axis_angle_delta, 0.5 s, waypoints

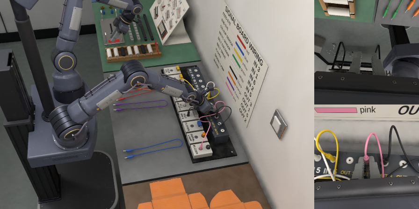R 751 -83 90, 70 11 -71, 16 -99 0, 11. L 320 403 217, -56 0 -83, 1 -100 0, 22. Base. Camera 213 -1123 1328, 16 66 -73, 98 -21 3

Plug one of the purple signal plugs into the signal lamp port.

right position: -1.1 -0.1 1.0; rotation: -0.02 0.98 -0.21 2.6; gripper: 2.2
left position: 0.0 0.0 0.0
base: 0.0 0.0 0.0
